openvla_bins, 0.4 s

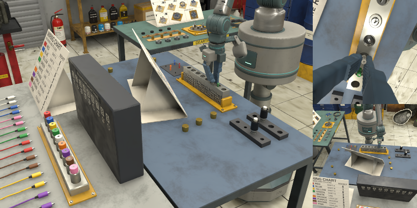R 256 -105 1440, 4 87 50, 88 -27 40, 8. Base. Camera 726, -2 -87 -50

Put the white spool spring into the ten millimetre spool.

128 128 128 128 128 128 63 128 128 128
